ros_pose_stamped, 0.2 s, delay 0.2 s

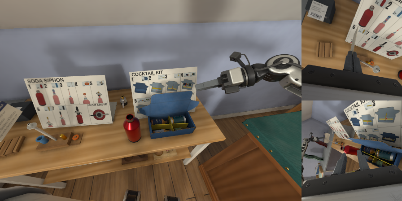R 455 -147 317, 12 86 -50, 63 -46 -63, 30. L 271 659 242, 49 7 -87, 33 -94 11, 0. Base. Camera 120 9 567, 69 8 -72, 11 -99 0
right_pose: {position: {x: 0.4548, y: -0.1467, z: 0.3168}, orientation: {x: -0.827, y: -0.262, z: -0.215, w: 0.449}}
right_gripper: {position: 0.0305}
left_pose: {position: {x: 0.2710, y: 0.6588, z: 0.2423}, orientation: {x: 0.951, y: 0.176, z: 0.254, w: 0.009}}
left_gripper: {position: 0.0004}
base: {forward: 0.0000, left: 0.0000, turn_left: 0.000}

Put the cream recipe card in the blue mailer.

right_pose: {position: {x: 0.4478, y: -0.0972, z: 0.3229}, orientation: {x: -0.727, y: -0.296, z: -0.093, w: 0.612}}
left_pose: {position: {x: 0.2942, y: 0.5889, z: 0.3075}, orientation: {x: 0.947, y: 0.121, z: 0.283, w: 0.086}}
left_gripper: {position: 0.0000}
